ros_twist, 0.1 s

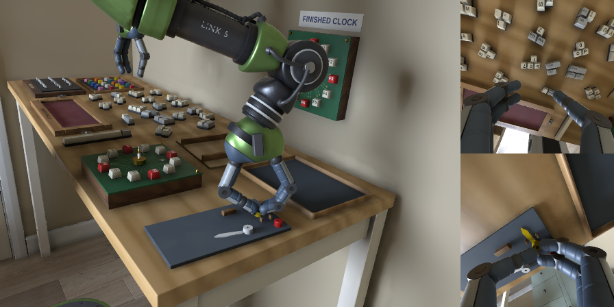R 331 -378 833, 1 -24 -97, 86 -50 13, 1, tips 0 -9 129, 12 12 132, -12 7 129. L 377 261 955, 0 -1 -100, 26 -97 1, 50, tips 0 34 145, 12 -34 146, -12 -33 147. Base. Camera -10 -746 1129, 56 74 -37, 81 -58 6

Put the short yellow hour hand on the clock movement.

right_twist: {linear: {x: 0.000, y: 0.000, z: 0.038}, angular: {x: 0.00, y: 0.00, z: 0.00}}
right_gripper: {position: 0.000}
right_thumb: {thumb_x: 0.000, thumb_y: 0.000, thumb_z: 0.000}
right_index: {index_x: 0.000, index_y: 0.000, index_z: 0.000}
right_middle: {middle_x: 0.000, middle_y: 0.000, middle_z: 0.000}
left_twist: {linear: {x: 0.000, y: 0.000, z: 0.000}, angular: {x: 0.00, y: 0.00, z: 0.00}}
left_gripper: {position: 0.050}
left_thumb: {thumb_x: 0.000, thumb_y: 0.000, thumb_z: 0.000}
left_index: {index_x: 0.000, index_y: 0.000, index_z: 0.000}
left_middle: {middle_x: 0.000, middle_y: 0.000, middle_z: 0.000}
cmd_vel: {linear: {x: 0.000, y: 0.000}, angular: {z: 0.00}}
